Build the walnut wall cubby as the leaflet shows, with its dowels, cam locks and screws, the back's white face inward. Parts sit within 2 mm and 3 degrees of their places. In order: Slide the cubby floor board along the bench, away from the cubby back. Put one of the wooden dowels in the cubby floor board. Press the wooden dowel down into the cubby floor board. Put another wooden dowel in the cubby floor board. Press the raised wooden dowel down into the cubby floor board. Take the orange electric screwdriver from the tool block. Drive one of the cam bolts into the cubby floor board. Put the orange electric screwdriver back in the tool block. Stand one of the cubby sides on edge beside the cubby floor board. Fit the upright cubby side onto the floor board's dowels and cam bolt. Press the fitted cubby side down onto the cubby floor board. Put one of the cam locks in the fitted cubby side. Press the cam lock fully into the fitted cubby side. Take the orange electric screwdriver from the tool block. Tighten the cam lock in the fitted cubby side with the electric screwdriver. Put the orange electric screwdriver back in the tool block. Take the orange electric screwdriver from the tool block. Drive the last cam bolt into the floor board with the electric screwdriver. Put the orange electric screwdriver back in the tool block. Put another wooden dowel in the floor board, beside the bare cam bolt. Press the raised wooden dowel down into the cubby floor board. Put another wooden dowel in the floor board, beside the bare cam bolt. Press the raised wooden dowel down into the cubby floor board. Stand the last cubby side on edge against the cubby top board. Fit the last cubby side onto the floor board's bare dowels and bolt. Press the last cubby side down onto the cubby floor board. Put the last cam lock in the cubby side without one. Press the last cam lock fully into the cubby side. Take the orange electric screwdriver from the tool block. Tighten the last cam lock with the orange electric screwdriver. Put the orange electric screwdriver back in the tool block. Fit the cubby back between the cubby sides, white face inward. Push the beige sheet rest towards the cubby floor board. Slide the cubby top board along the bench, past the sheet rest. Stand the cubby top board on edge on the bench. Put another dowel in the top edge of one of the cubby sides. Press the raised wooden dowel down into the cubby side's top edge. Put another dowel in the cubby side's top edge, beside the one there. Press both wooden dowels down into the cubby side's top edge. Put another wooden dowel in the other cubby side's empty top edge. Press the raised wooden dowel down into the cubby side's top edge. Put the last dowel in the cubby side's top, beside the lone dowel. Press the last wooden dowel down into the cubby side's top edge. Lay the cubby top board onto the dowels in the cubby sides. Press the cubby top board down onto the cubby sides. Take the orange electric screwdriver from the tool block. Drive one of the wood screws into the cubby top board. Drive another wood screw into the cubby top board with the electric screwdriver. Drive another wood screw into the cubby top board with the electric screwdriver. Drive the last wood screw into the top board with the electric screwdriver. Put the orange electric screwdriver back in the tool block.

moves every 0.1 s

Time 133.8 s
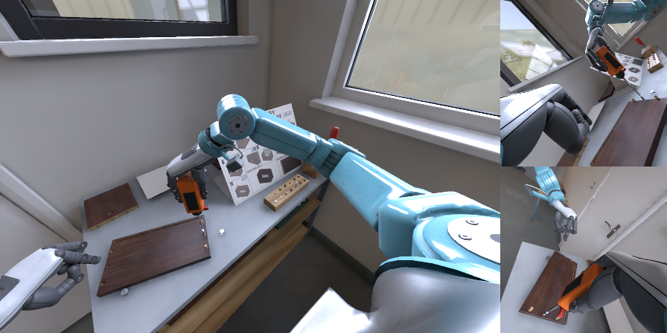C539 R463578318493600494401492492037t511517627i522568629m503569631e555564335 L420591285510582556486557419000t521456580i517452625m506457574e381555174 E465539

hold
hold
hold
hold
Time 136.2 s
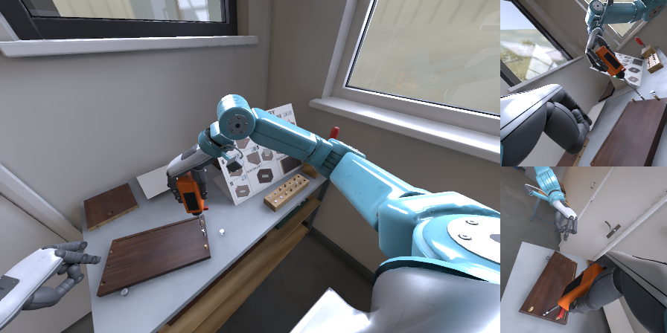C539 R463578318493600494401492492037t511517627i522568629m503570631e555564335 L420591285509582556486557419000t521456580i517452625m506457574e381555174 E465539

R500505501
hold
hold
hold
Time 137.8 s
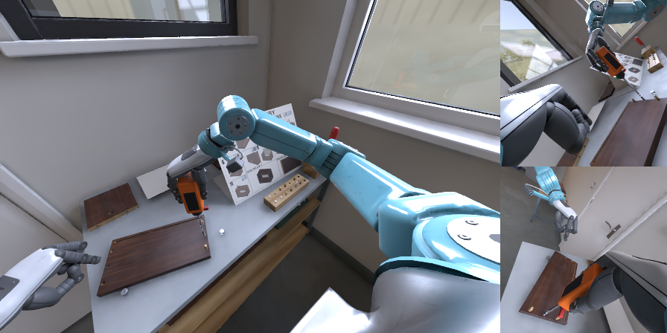C539 R463579318492600494401492492037t510517627i522568629m503570631e555564335 L420591285510582556486557419000t521456580i517452625m506457574e381555174 E465539

hold
hold
hold
hold
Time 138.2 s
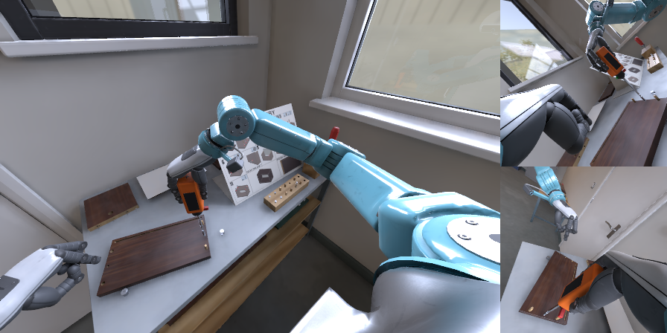C539 R463579318492600494401492492037t510517627i522568629m503570631e555564335 L420591285509582556486557419000t521456580i517452625m506457574e381555174 E465539

hold
hold
hold
hold
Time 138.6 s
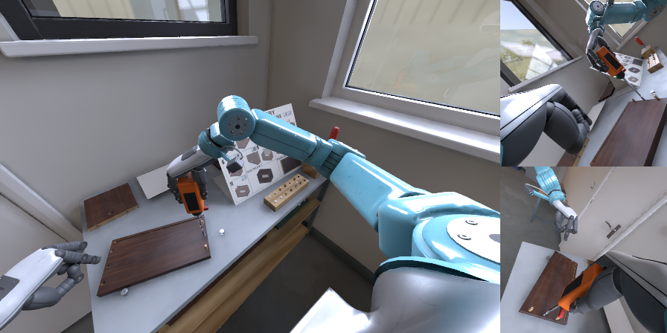C539 R463579318492600494401492492037t510517627i522568629m503570631e555564335 L420591285509582556486557419000t521456580i517452625m506457574e381555174 E465539

hold
hold
hold
hold
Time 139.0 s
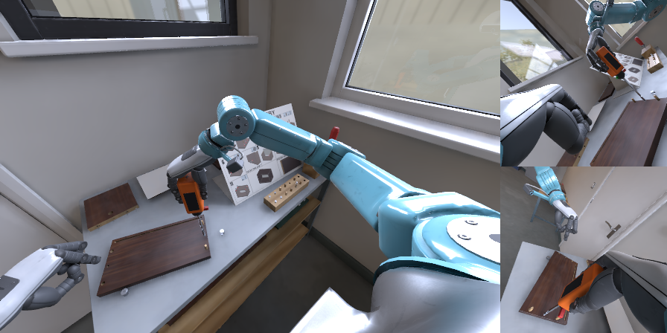C539 R463579318492600494401492492037t510517627i522568629m503570631e555564335 L420591285509582556486557419000t521456580i517452625m506457574e381555174 E465539

hold
hold
hold
hold
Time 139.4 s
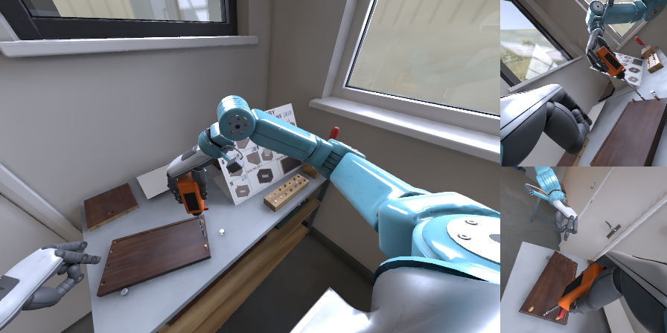C539 R463579318492600494401492492037t510517627i522568629m503570631e555564335 L420591285509582556486557419000t521456580i517452625m506457574e381555174 E465539

hold
R500508501
R500510501
R501510501
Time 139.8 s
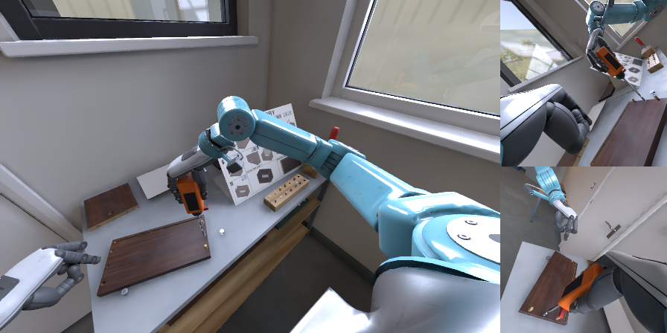C539 R463579318492599494401492491037t509517627i522568629m503570631e555565335 L420591285509582556486557419000t521456580i517452625m506457574e380555174 E465539

R501511501
hold
R500511501
R500511501
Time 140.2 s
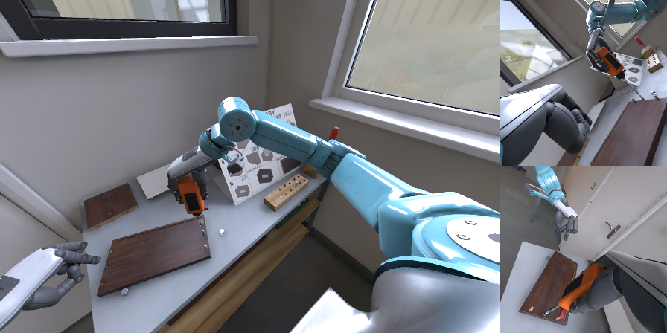C539 R463579318492599494401491491037t509517627i522568629m503570631e555565335 L420591285509582556486557419000t521456580i517452625m506457574e381555174 E465539

R500511501
hold
R500511501
R500511501
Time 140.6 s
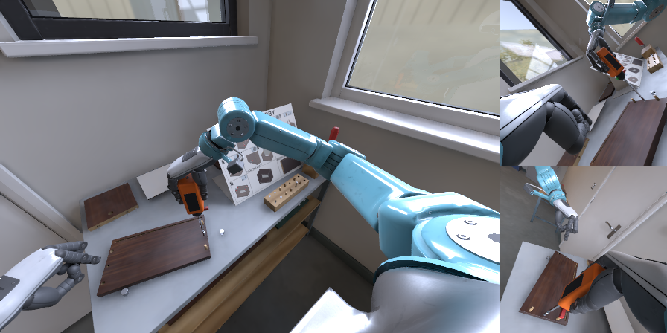C539 R463580318492599493401491491037t509517627i522568629m503570631e555565335 L420591285509582556486557419000t521456580i517452625m506457574e381555174 E465539

hold
R501511501
hold
hold
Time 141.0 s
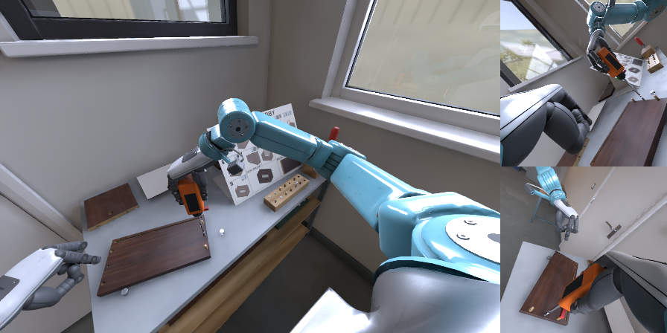C539 R463580318492599493401491491037t508517627i522568629m503570631e555565335 L420591285509582556486557419000t521456580i517452625m506457574e381555174 E465539

hold
R500510502
hold
hold
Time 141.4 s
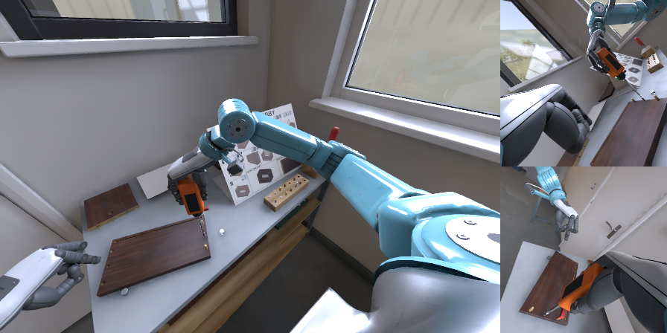C539 R463580318492599493401491491037t508517627i522568629m503570631e555565335 L420591285509582556486557419000t521456580i517452625m506457574e381555174 E465539

hold
hold
hold
hold
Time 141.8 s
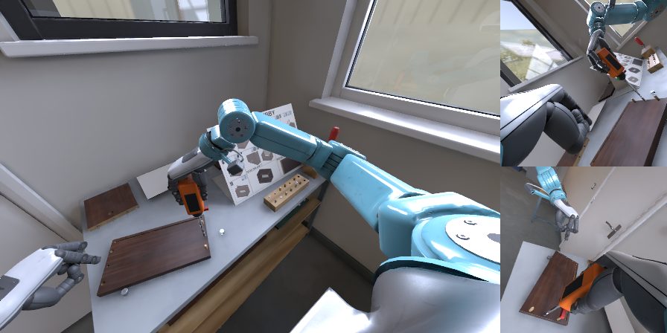C539 R463580318492599493401491491037t508518627i522568629m504570631e555565335 L420591285509582556486557419000t521456580i517452625m506457574e381555174 E465539

R501503501
R501497500500501500500
R500488500
R502480502
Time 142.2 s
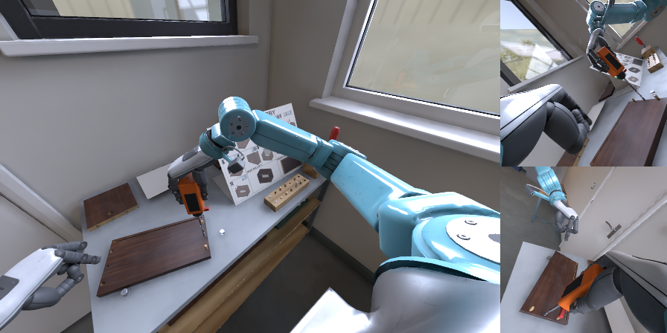C540 R464578318492599493401492491037t510517627i522568629m503570631e555564334 L420591285510582556486557419000t521456580i517452625m506457574e381555174 E465539

R514479510500504500500
R528485521500508500500
R539491529500511500500
R543494532500513500500
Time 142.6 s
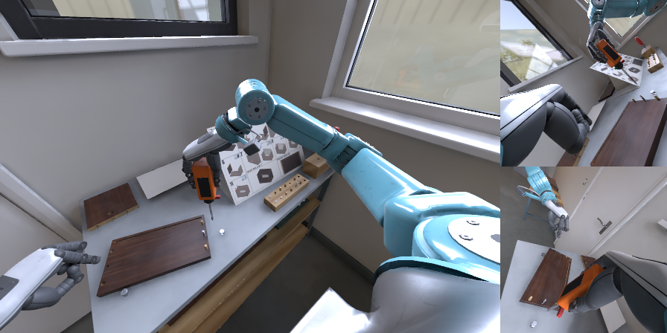C540 R474572326491599494400491501037t511517628i522568629m503569631e565560334 L420591285510582556486557419000t521456580i517452625m506457574e381555174 E465539

R544496532500513500500
R544496533500513499500
R544496533500512499500
R544496533500512499500
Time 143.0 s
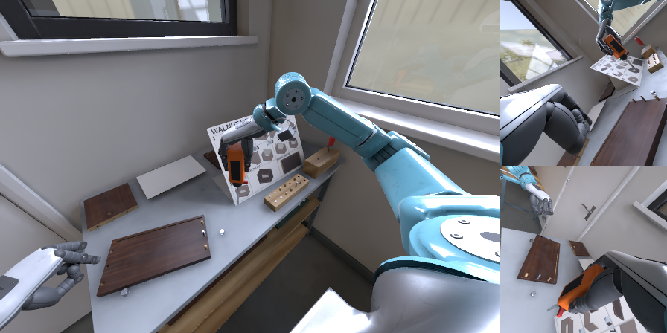C540 R492571340490599496402491520037t511517628i522568629m503569631e584556329 L420591285510582556486557419000t521456580i517452625m506457574e381555174 E465539

R545496533500513499500
R544496533501513499500
R544496533501513500500
R544496533500513500500
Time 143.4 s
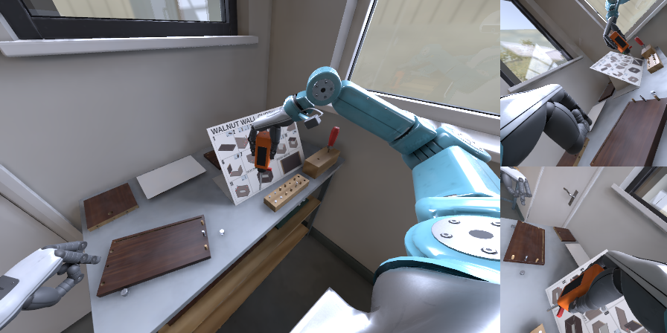C540 R511569354490599498408492538037t511517628i522568629m503569631e599549320 L420591285510582556486557419000t521456580i517452625m506457574e381555174 E465539

R545496533500513499500
R544496533500512499500
R544496533501512499500
R544496532501513499500
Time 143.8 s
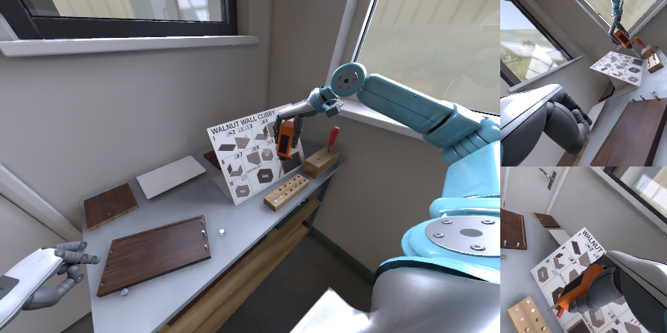C540 R529568368490600500416492554037t511517628i522568629m503569631e608541312 L420591285510582556486557419000t521456580i517452625m506457574e381555174 E465539

R544496532500513499500
R544496533500513500500
R544496533501513500500
R545496533501513499500
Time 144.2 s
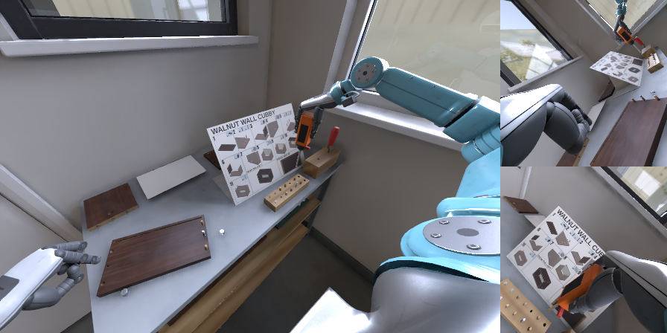C540 R548567382490600502428492569037t511517628i521568629m503569631e610537309 L420591285510582556486557419000t521456580i517452625m506457574e381555174 E465539

R544496532500513499500
R543496532500513499500
R542496532501512499500
R539498530501511499500
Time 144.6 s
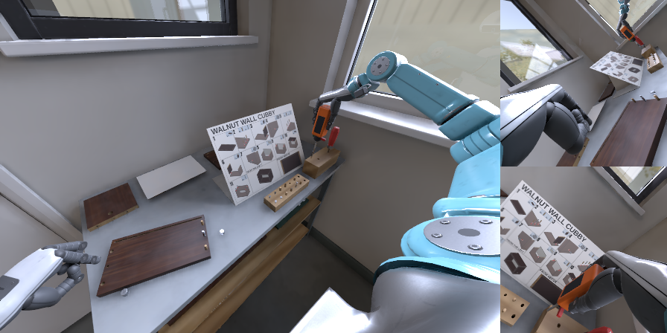C540 R566565396491600503441492581037t511517628i521568629m503569631e608540312 L420591285510582556486557419000t521456580i517452625m506457574e381555174 E465539

R529506521500509499500
R517514512500506499500
R507514505
R502509502
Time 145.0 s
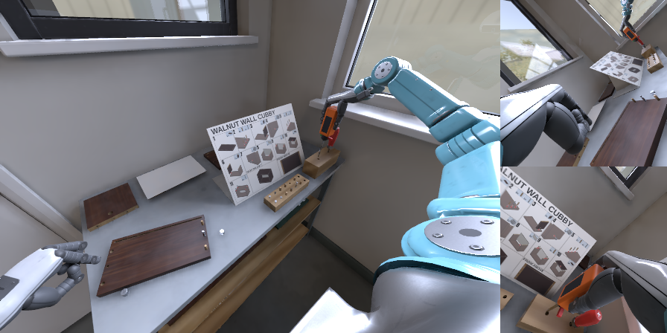C540 R575570403492600504449493586037t511517628i521568629m503569631e606543314 L420591285510582556486557419000t521456580i517452625m506457574e381555174 E465539

R499504500
hold
hold
hold
hold
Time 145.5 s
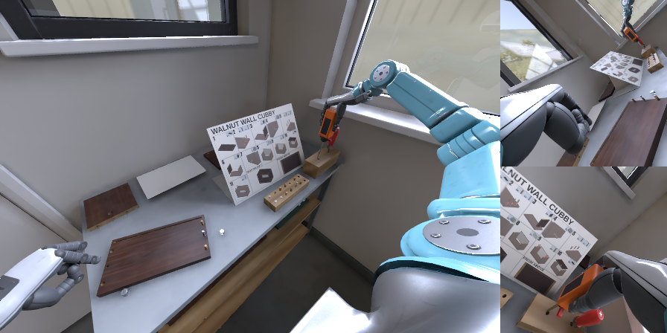C540 R575571403493600504449493586037t511517628i521568629m503569631e606543314 L420591285510582556486557419000t521456580i517452625m506457574e381555174 E465539

R500498500501497499500
R500498500501494499500
R500498500500493498500
R499498500500493498500
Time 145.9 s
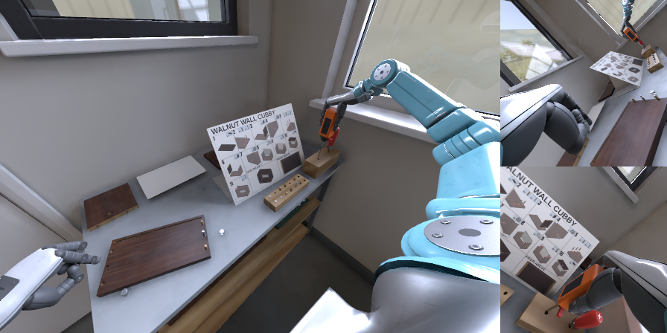C540 R575571403494600504443493582037t511517628i521568629m503569631e605544315 L420591285509582556486557419000t521456580i517452625m506457574e381555174 E465539

hold
hold
hold
hold
R500499499
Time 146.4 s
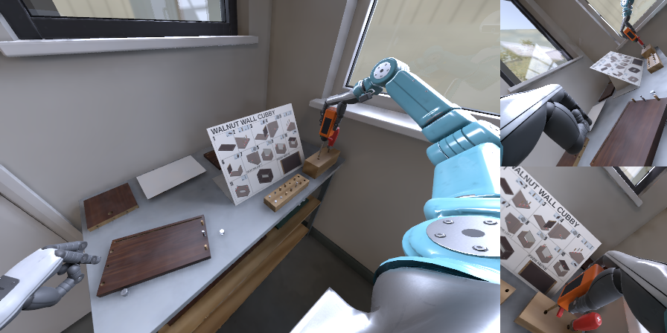C540 R575570403495600505440493580037t511517628i521568629m503569631e604545316 L420591285510582556486557419000t521456580i517452625m506457574e381555174 E465539

hold
hold
hold
R501504500
R501508499
